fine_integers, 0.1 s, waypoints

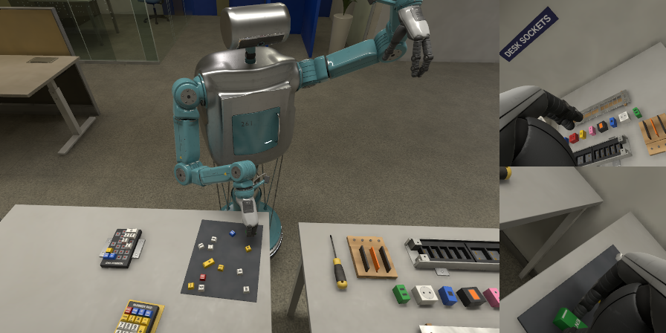R 444 -141 19, 0 -1 -100, 98 -22 0, 5, tips 15 32 124, 16 60 126, 7 43 74. L 397 320 530, 0 0 -100, -100 0 0, 96, tips 15 12 123, 21 -106 124, 4 -106 125. Base. Camera 939 -332 819, -69 26 -68, 35 94 0
44407,-14119,1894,24463,19653,-98,506,1500,3163,12433,1561,6017,12575,660,4320,7446,39657,31970,52992,22212,-22172,-8,9600,1512,1197,12310,2122,-10566,12424,412,-10620,12530,0,0,0

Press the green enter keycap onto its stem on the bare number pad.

44432,-14140,1871,24475,19713,-101,0,1609,4340,12123,1766,4949,12209,660,4320,7146,39662,31969,52888,22220,-22196,-6,9600,1512,1197,12310,2122,-10566,12424,412,-10620,12530,36,19,2
